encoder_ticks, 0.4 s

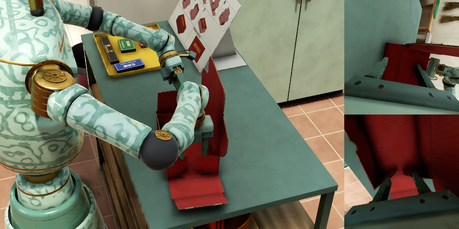R joints 86 53 -93 113 106 -96 8, 444 -235 87, 1 0 -100, 99 -13 1, 58. L joints 57 37 -66 97 108 -48 47, 503 18 109, 13 -85 -51, -8 -53 85, 72. Torso joints 298. Base. Camera 41 -1409 1228, 22 75 -63, 96 -29 -2
3021,2647,992,3331,3253,953,2139,58,2701,2468,1296,3150,3280,1504,2586,72,298,0,0,2048

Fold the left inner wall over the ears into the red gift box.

3009,2645,989,3321,3242,961,2129,59,2717,2409,1257,3137,3190,1527,2662,72,297,0,0,2048
